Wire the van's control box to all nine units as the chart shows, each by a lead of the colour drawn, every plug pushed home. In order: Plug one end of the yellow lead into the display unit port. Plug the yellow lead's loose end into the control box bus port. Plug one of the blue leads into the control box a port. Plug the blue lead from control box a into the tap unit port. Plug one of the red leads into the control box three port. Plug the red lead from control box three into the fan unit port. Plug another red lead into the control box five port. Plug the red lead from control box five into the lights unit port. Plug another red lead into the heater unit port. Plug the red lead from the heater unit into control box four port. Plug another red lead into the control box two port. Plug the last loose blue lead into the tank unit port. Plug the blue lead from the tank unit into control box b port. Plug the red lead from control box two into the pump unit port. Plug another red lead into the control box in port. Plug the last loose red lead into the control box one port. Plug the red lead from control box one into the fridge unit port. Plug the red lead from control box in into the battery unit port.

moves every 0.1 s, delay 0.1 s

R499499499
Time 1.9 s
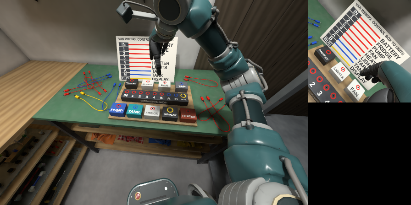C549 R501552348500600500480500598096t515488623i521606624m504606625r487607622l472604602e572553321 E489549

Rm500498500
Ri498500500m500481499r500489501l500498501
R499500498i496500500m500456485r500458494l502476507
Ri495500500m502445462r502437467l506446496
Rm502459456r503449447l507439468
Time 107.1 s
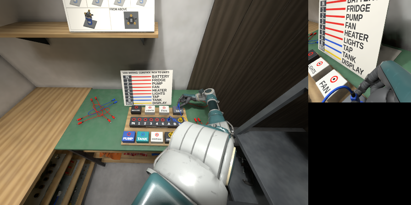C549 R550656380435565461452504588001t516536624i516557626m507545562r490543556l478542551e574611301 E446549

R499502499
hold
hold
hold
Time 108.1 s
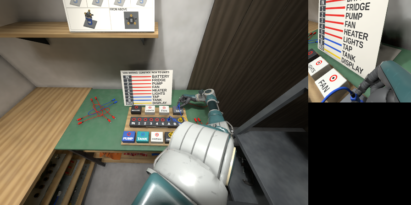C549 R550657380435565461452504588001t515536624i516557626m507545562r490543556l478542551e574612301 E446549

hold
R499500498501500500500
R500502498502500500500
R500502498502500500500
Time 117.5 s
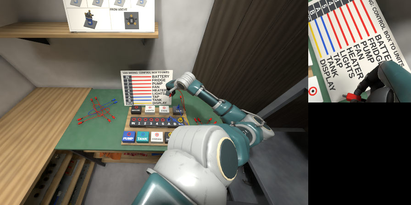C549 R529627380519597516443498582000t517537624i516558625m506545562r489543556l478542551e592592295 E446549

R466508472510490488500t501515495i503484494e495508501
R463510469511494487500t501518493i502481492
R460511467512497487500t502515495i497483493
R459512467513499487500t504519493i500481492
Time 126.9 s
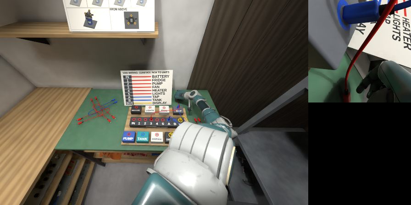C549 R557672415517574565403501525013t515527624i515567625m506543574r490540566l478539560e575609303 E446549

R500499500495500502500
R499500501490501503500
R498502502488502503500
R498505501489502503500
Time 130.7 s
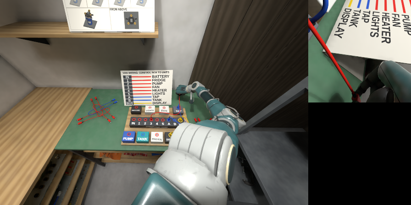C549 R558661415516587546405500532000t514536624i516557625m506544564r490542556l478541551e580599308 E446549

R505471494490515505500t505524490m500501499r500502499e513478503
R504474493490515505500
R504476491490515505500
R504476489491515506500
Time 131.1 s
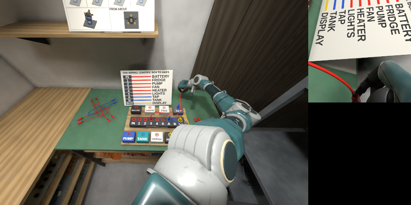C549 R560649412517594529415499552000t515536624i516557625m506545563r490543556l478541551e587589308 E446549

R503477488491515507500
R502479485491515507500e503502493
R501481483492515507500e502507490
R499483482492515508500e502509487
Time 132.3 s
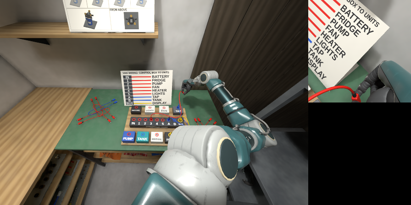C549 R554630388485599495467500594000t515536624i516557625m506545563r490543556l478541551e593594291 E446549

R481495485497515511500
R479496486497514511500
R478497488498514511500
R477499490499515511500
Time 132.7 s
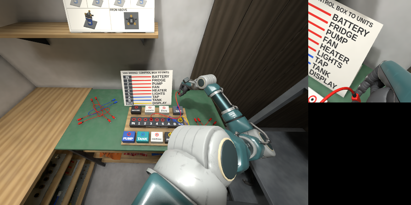C549 R545628382468595496489500599000t515536624i516557625m506545563r490543556l478541551e591599284 E446549

R476501492499515511500
R476504494500515511500
R478509496501515511500
R479513497502515511500e486519487
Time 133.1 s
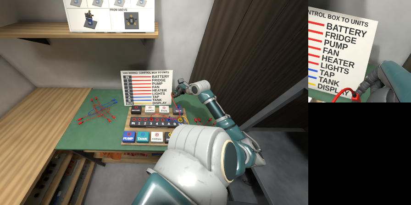C549 R535629379453588505512501599000t515536624i516557625m506545563r490543556l478541551e587608279 E446549

R482518498502515511500e484520486
R486521499503515511500
R488523500504515510500
R490525501504514510500
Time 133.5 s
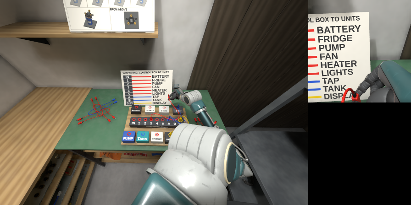C549 R528637380441578520534501594000t515536624i516557625m506545563r490543556l478541551e578618272 E446549

R491532501504514510500
R492537501504513508500e465520480
R494532500503508505500e485508489
R498522500e498501497
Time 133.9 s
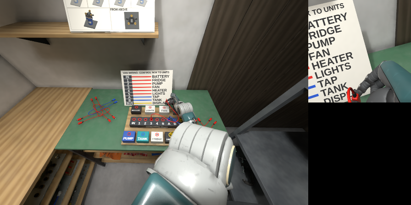C549 R524651381437569536551501586000t515536624i516557625m506545563r490543556l478541551e562629263 E446549

R500511500t503524490i505475489
R500503499
hold
hold
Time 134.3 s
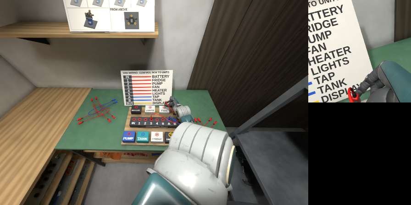C549 R524655381437568538552501585000t514536624i516557626m506545563r490543556l478541551e561629261 E446549

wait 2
R499500500
R499501500
hold
R499500500
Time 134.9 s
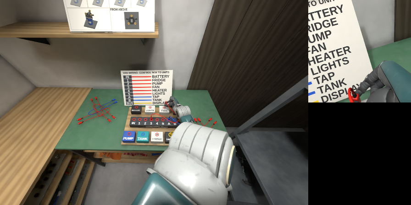C549 R524655382437568538552501585000t514536624i516557626m506545563r490543556l478541551e561629262 E446549

hold
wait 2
R497499497e503498501
R495500495499500500500e505497500
R495502494e506497500
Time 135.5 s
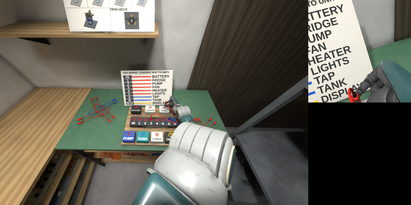C549 R523655381437568538552501585000t514536624i516557626m506545563r490543556l478541551e561629261 E446549

R495504495e505497500
R496504497e506497502
R498503498e507496503
R499503499e508496504
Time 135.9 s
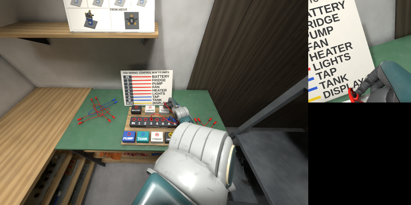C549 R522657380437569537552502585000t514536624i516557626m506545563r490543556l478541551e563628261 E446549

R500503500e507496504
R500502499e504497503
R499501499e502499502
R499501499e501500502
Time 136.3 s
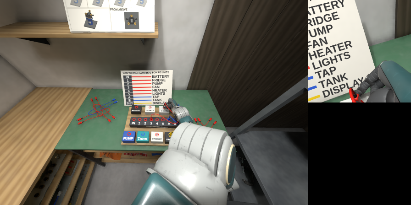C549 R522658380437568537552502585000t513536624i516557626m506545563r490543556l478541551e566627262 E446549

Re501500502
hold
hold
R498501499500500497500
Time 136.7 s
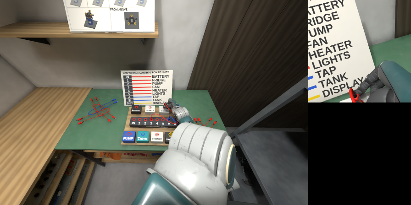C549 R522658380437568537552502585000t513536624i516557626m506545563r490543556l478541551e566627262 E446549

R498502499500500495500
R498503499
R498504499
R499505499
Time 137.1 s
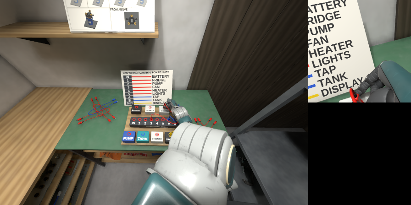C549 R522658380440571537552499585000t514536624i516557626m506545563r490543556l478541551e565628262 E446549

R499505499
R499506499
R499506499
R500507499
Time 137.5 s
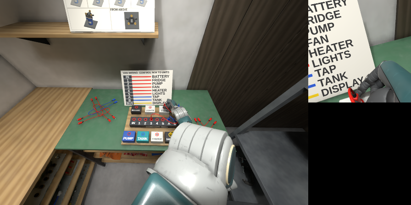C549 R521659380440571538552499585000t514536624i516557626m506545563r490543556l478541551e564628262 E446549

R500508499
R499508498
R499509498
R499507499
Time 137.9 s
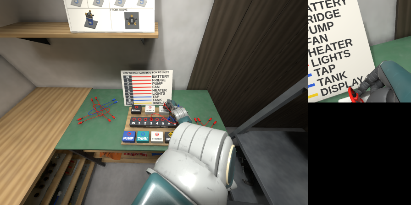C549 R521660380440571538552499585000t515536624i516557626m506545563r490543556l478541551e564628262 E446549

hold
hold
R499503499t501513496i502486495
R499501499t499500500i500499500
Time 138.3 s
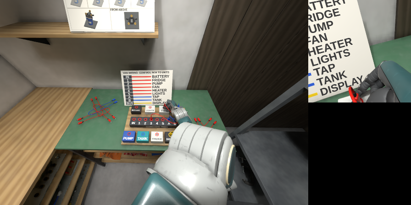C549 R521660380440570538552499585000t515536624i516557626m506545563r490543556l478541551e564628262 E446549

R499500499t500499500i500501500
R499499498t500499500i500502500
R504492496t501498500
R509481493t501497500i500502500
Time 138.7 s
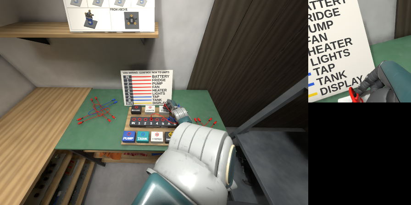C549 R521660380440571537552500585003t514535624i516560626m506545563r490543556l478541551e564628262 E446549

R512465491500499499500t500493500i499508499m500499504r500498504l500499503
R512453491499497497500t500494500i499507499e533477506
R509449493497491495500m500499508r500498507l501498506e544466518
R506450496495487492500i500501500m500500505r500500504e547458526
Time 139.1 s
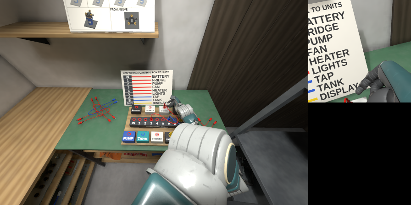C549 R527646376441573536551499586011t515529624i515566625m506544566r490542559l478541553e573622261 E446549

R504454497495485490500m500500504r500500504l500500503e543454530
R502458496495485489500m500500502l500500502e535457528
R503460493496485488500m500500502r500500502e520470524
R504461491496485488500m500500502e509484519
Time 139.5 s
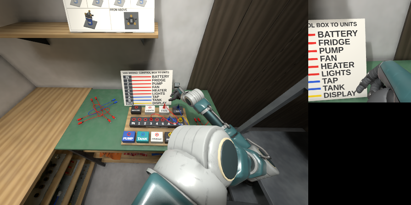C549 R529627374446582518532500595013t515527624i515567625m507544571r490541564l478540557e590604272 E446549

R508464488497486487500m500500502r500499501l501500501e503493514
R512468484498486487500m500500502r500499501e499499508
R518476479498486487500e497504500
R523484476499486487500r500500501l500500501e499503492
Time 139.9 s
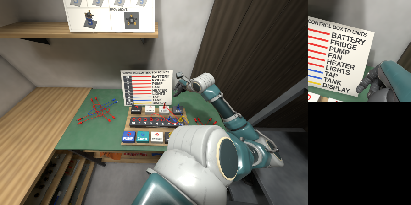C549 R534612368461592504511500599013t515527624i515567625m507543573r490541565l479539559e593600278 E446549

R526492476500486488500e498506486
R529499476500486488500e498506482
R531504479501486487500e495509481
R531507481501485487500e496507480
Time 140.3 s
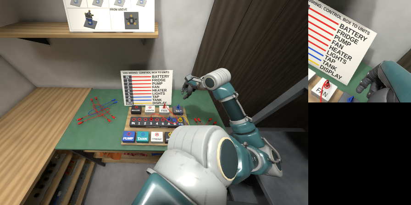C549 R546607358479598498490500599013t515527624i515567625m507543574r490541566l479539560e592602272 E446549

R531508484502485487500e497504479
R533509486503486487500e494508481
R534511488504486488500e493507481
R534512491504486488500
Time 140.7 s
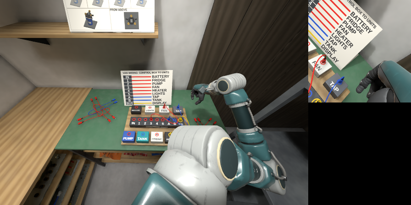C549 R561611351498600499469501595013t515527624i515567625m507543574r490541566l479539560e590605262 E446549

R534511494505486488500
R535511496506486488500e495503486
R535512498507486488500e490511492
R535513502507486488500e492508494
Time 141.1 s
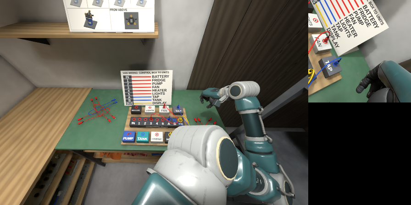C549 R578616348515599508449501586013t515527624i515567625m507543574r490541566l479539560e588606254 E446549

R539515507508489488500
R541518511510492487500
R538527513511496486500
R532536514512499486500
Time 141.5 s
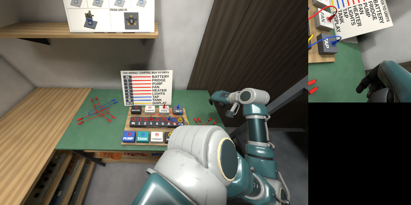C549 R596623352530593523436501577013t515527624i515567625m507543574r490541566l479539560e585609251 E446549

R524544512512500485500
R516550509512500485500e476520489
R509553506512500486500e473521489
R505555503511500488500e471521493
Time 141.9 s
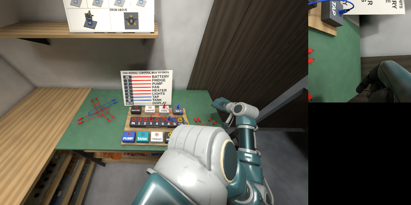C549 R608641357548579538435502576013t515527624i515567625m507543574r490541566l479539560e576616247 E446549

R502556502509499491500e475518499
R501553502506499494500e482513503
R500540501503500496500
R498525500
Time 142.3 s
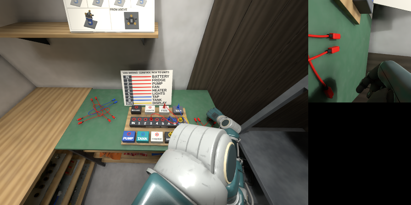C549 R611664359557566548435501576013t515527624i515567625m507543574r490541566l479539560e566624246 E446549

R498511499
hold
hold
hold
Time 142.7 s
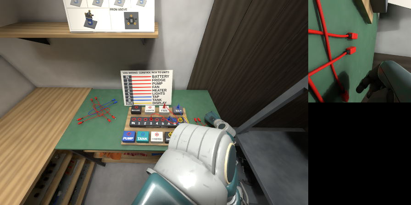C549 R612671359558565549435501576013t515527624i515567625m507543574r490541566l479539560e565625246 E446549

hold
R498499501
hold
hold
R498499500
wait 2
R498505499501501500500
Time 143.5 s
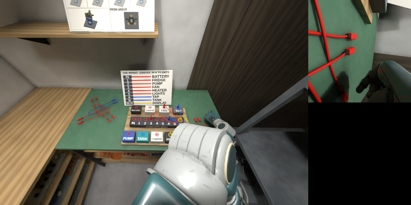C549 R611671359558565549435501576013t515527624i515567625m507543574r490541566l479539560e564625246 E446549

R498511499
R498513500
R498510501501500500500
R498506500
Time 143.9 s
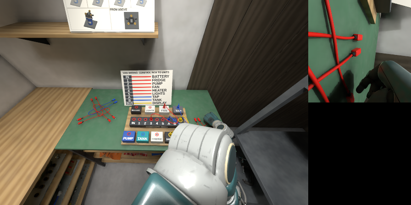C549 R611675359559565549436501577013t515527624i515567625m507543574r490541566l479539560e564626247 E446549

hold
hold
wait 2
R499500500
R499500500500499500500
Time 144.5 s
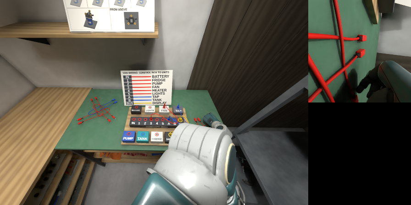C549 R611676359559565549436500577013t515527624i515567625m507543574r490541566l479539560e563626247 E446549

hold
hold
hold
R498500500500500499500t500504500i500496500
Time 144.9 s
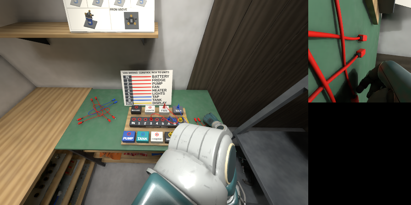C549 R611676359558565550435500576013t515527624i515567625m507543574r490541566l479539560e564626247 E446549

hold
Rt500504500i500495500
Rt500503500i500495500
Rt500503500i500495500
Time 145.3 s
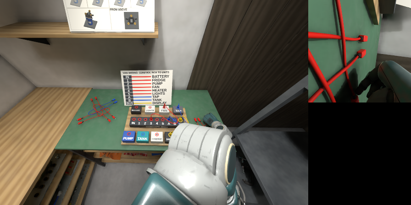C549 R611677359558564550435500576007t515531624i515562625m507544574r490541566l479539560e563626247 E446549

R499499499500501500500t500503500i501495500
Rt500503500i501495500
R499498500t500501500i500498500
R499494500t501509497i502490496m500500499r500500499l500500499
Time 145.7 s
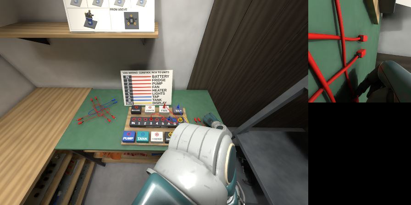C549 R611676359559564549436500577003t515533624i516558626m507544574r490541566l479539560e563626247 E446549

R499488500t502519493i503481492m500500497r500500497l500500497
R499481499t503527488i505474487l501500497
R498478499t502519493i503482492m500500497r500500497
R499485500t501510497i502489496m500500497r500500497l501501497
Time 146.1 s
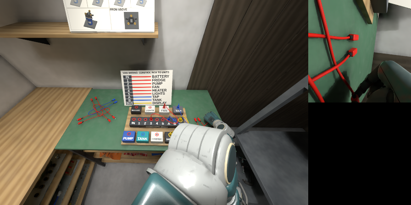C549 R611670359559564549436500577000t515535623i516556625m507544571r490540563l479539557e564625246 E446549

R499494500m500500497
Ri502489496m500500497r500500497
Rm500500497r500500497l500500498
hold
